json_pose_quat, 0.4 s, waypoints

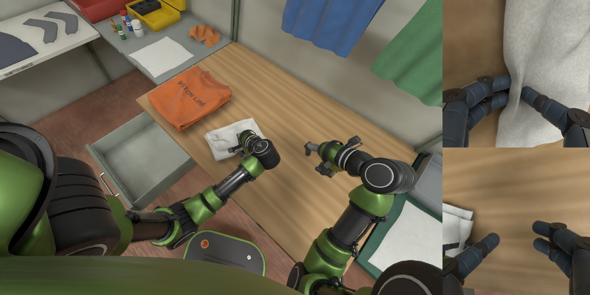R 449 -205 980, 35 7 -93, -51 -82 -26, 39, tips 0 -28 145, 12 27 146, -12 28 147. L 523 40 822, 26 19 -95, 76 57 32, 10, tips 0 12 140, 12 -14 143, -12 -15 143. Base. Head 15 60. Camera 97 16 1557, 48 13 -87, 26 -97 0
{"right": {"position": [0.449, -0.205, 0.980], "rotation": [0.088, -0.940, 0.288, -0.160], "gripper": 0.039, "thumb": [0.000, -0.028, 0.145], "index": [0.012, 0.027, 0.146], "middle": [-0.012, 0.028, 0.147]}, "left": {"position": [0.523, 0.040, 0.822], "rotation": [0.075, 0.440, 0.883, 0.145], "gripper": 0.010, "thumb": [0.000, 0.012, 0.140], "index": [0.012, -0.014, 0.143], "middle": [-0.012, -0.015, 0.143]}, "base": [0.000, 0.000, 0.000], "head": [0.262, 1.049]}

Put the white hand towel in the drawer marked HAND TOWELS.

{"right": {"position": [0.449, -0.205, 0.981], "thumb": [0.000, -0.029, 0.146], "middle": [-0.012, 0.027, 0.146]}, "left": {"position": [0.526, 0.043, 0.821], "rotation": [0.083, 0.439, 0.880, 0.163], "gripper": 0.000, "thumb": [0.000, 0.003, 0.139], "index": [0.012, -0.005, 0.142], "middle": [-0.012, -0.005, 0.141]}, "base": [0.000, -0.001, 0.001], "head": [0.261, 1.049]}
